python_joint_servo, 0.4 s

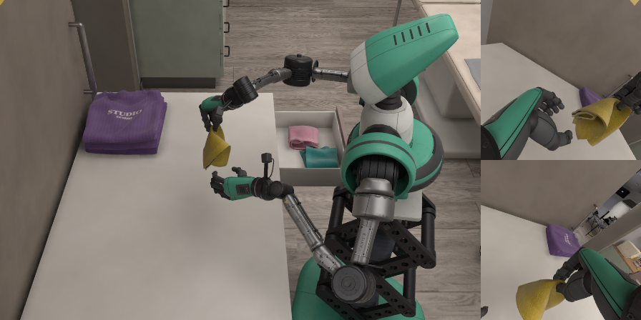R joints 93 6 -71 84 39 -107 81, 562 43 1078, 9 -4 -100, 94 -34 10, 2, tips 6 34 124, 21 48 125, 4 53 128, -13 48 122, -28 49 109. L joints 1 52 -16 139 5 -45 125, 484 139 989, 54 -76 -34, -80 -60 6, 45, tips 15 -17 124, 21 -77 125, 4 -76 125, -12 -77 121, -27 -79 110. Torso joints 252. Base. Camera 134 1310 2139, 19 -72 -67, -97 -26 1
right.servo_j([1.626, 0.111, -1.238, 1.464, 0.689, -1.872, 1.422])
right.gripper.move(0.002)
right.move_thumb(0.006, 0.034, 0.124)
right.move_index(0.021, 0.048, 0.125)
right.move_middle(0.004, 0.053, 0.128)
right.move_ring(-0.013, 0.048, 0.122)
right.move_little(-0.028, 0.049, 0.109)
left.servo_j([0.015, 0.914, -0.271, 2.421, 0.087, -0.785, 2.190])
left.gripper.move(0.045)
left.move_thumb(0.015, -0.017, 0.124)
left.move_index(0.021, -0.077, 0.125)
left.move_middle(0.004, -0.076, 0.125)
left.move_ring(-0.012, -0.077, 0.121)
left.move_little(-0.027, -0.079, 0.110)
torso.move(0.252)
base.move(0.000, 0.000, 0.000)

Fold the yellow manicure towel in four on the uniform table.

right.servo_j([1.624, 0.112, -1.239, 1.465, 0.688, -1.871, 1.423])
right.gripper.move(0.000)
right.move_thumb(0.021, 0.078, 0.101)
right.move_index(0.018, 0.026, 0.113)
right.move_middle(0.006, 0.035, 0.118)
right.move_ring(-0.011, 0.042, 0.119)
left.servo_j([0.032, 0.606, -0.481, 2.447, -0.368, -1.047, 2.225])
left.move_thumb(0.015, -0.016, 0.124)
left.move_index(0.021, -0.076, 0.125)
torso.move(0.253)
